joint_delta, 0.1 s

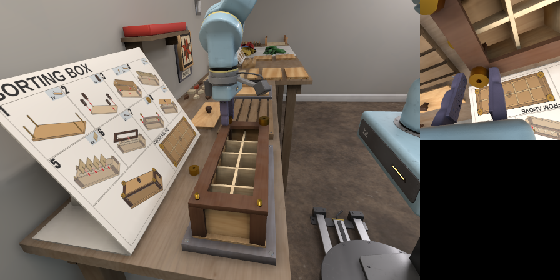R joints -6 36 2 111 -11 38 8, 535 64 85, 0 1 -100, 16 99 1, 33. Torso joints 528. Base. Camera 443 574 297, 23 -86 -46, -97 -22 -7

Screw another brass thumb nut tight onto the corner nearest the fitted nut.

R533499542506455499379500
